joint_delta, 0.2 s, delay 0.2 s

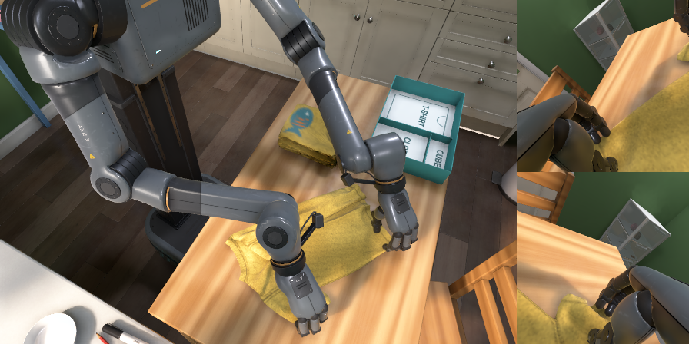R joints 12 14 -20 86 -13 -70 57, 600 -242 829, 0 0 -100, 87 -49 0, 28, tips 17 25 123, 26 69 124, 6 69 124, -15 69 121. L joints 43 14 -50 60 31 -44 18, 677 3 827, 1 -1 -100, -86 51 -1, 28, tips 17 -24 123, 26 -69 124, 6 -69 124, -15 -69 121. Torso joints 735. Base. Camera 626 -442 1541, -34 49 -80, 83 56 -1

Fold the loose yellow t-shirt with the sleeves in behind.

R500498497481495517508499t500500500i500499500m500500500r500500500 L500491497478500516496501t500500500i500499500m500500500r500500500 B500500500
